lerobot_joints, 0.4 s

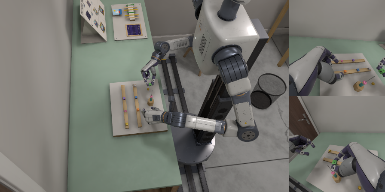R joints -24 12 -12 125 44 -51 18, 347 -34 196, -7 76 -64, 100 10 0, 2, tips 16 35 124, 16 60 125, 6 45 63, -10 43 56, -22 42 51. L joints -26 23 -4 124 48 -43 26, 381 132 191, 8 -74 -67, -100 -10 -1, 20, tips 15 -23 125, 15 -72 126, 6 -43 74, -10 -40 66, -21 -39 60. Torso joints 894. Base. Camera 541 828 1388, -10 -55 -83, -99 14 3
{"right_j1.pos": -24.1, "right_j2.pos": 12.1, "right_j3.pos": -11.9, "right_j4.pos": 124.7, "right_j5.pos": 44.3, "right_j6.pos": -51.1, "right_j7.pos": 17.5, "right_grip.pos": 2, "right_thumb_x.pos": 15.7, "right_thumb_y.pos": 35.1, "right_thumb_z.pos": 123.9, "right_index_x.pos": 15.9, "right_index_y.pos": 59.7, "right_index_z.pos": 125.4, "right_middle_x.pos": 6.3, "right_middle_y.pos": 44.9, "right_middle_z.pos": 62.7, "right_ring_x.pos": -9.8, "right_ring_y.pos": 42.6, "right_ring_z.pos": 56.0, "right_little_x.pos": -21.9, "right_little_y.pos": 41.7, "right_little_z.pos": 50.7, "left_j1.pos": -25.9, "left_j2.pos": 23.2, "left_j3.pos": -4.1, "left_j4.pos": 123.9, "left_j5.pos": 47.8, "left_j6.pos": -42.5, "left_j7.pos": 26.4, "left_grip.pos": 21, "left_thumb_x.pos": 15.4, "left_thumb_y.pos": -22.7, "left_thumb_z.pos": 124.6, "left_index_x.pos": 15.3, "left_index_y.pos": -71.6, "left_index_z.pos": 125.7, "left_middle_x.pos": 6.1, "left_middle_y.pos": -43.4, "left_middle_z.pos": 74.1, "left_ring_x.pos": -10.0, "left_ring_y.pos": -40.1, "left_ring_z.pos": 66.0, "left_little_x.pos": -21.3, "left_little_y.pos": -39.4, "left_little_z.pos": 59.6, "t1.pos": 894.4, "forward.pos": 0.0, "left.pos": 0.0, "turn_left.pos": 0.0}

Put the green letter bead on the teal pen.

{"right_j1.pos": -24.0, "right_j2.pos": 11.5, "right_j3.pos": -12.5, "right_j4.pos": 124.6, "right_j5.pos": 43.4, "right_j6.pos": -51.1, "right_j7.pos": 17.7, "right_grip.pos": 0, "right_thumb_x.pos": 16.7, "right_thumb_y.pos": 41.9, "right_thumb_z.pos": 121.7, "right_index_x.pos": 16.9, "right_index_y.pos": 52.3, "right_index_z.pos": 123.1, "right_middle_x.pos": 6.2, "right_middle_y.pos": 45.0, "right_middle_z.pos": 63.5, "right_ring_x.pos": -9.9, "right_ring_y.pos": 42.1, "right_ring_z.pos": 56.7, "right_little_x.pos": -21.9, "right_little_y.pos": 41.7, "right_little_z.pos": 51.7, "left_j1.pos": -25.9, "left_j2.pos": 23.2, "left_j3.pos": -4.1, "left_j4.pos": 123.8, "left_j5.pos": 47.8, "left_j6.pos": -42.5, "left_j7.pos": 26.4, "left_grip.pos": 20, "left_thumb_x.pos": 15.3, "left_thumb_y.pos": -23.0, "left_thumb_z.pos": 124.5, "left_index_x.pos": 15.1, "left_index_y.pos": -71.3, "left_index_z.pos": 125.7, "left_middle_x.pos": 5.7, "left_middle_y.pos": -43.9, "left_middle_z.pos": 74.0, "left_ring_x.pos": -10.0, "left_ring_y.pos": -40.0, "left_ring_z.pos": 65.9, "left_little_x.pos": -21.0, "left_little_y.pos": -39.5, "left_little_z.pos": 59.6, "t1.pos": 894.4, "forward.pos": 0.0, "left.pos": 0.1, "turn_left.pos": 0.0}
